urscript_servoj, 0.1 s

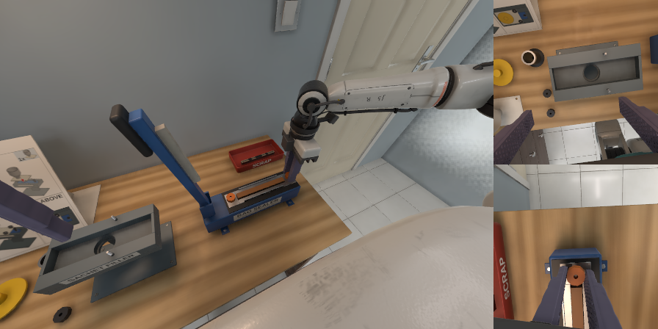R joints 112 63 -120 115 -86 76 149, 406 -305 93, 0 0 -100, -98 19 0, 26. L joints 117 61 -88 122 115 -104 65, 340 250 272, 0 0 -100, 0 -100 0, 128. Torso joints 329. Base. Head -24 47. Camera 143 -32 517, 62 -28 -73, -41 -91 0
servoj([1.9503, 1.1079, -2.1008, 2.0033, -1.4924, 1.3292, 2.6078]) # right
rq_move(204) # right
servoj([2.0351, 1.0662, -1.5339, 2.1328, 2.0073, -1.8173, 1.1266]) # left
rq_move(0) # left
set_torso([0.329])
set_base([0.000, 0.000, 0.0000])
set_head([-0.4176, 0.8216])

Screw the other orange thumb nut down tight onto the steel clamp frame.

servoj([1.9454, 1.1133, -2.0911, 2.0025, -1.4947, 1.3354, 2.8746]) # right
rq_move(174) # right
set_base([0.000, 0.000, 0.0002])
set_head([-0.4203, 0.8196])
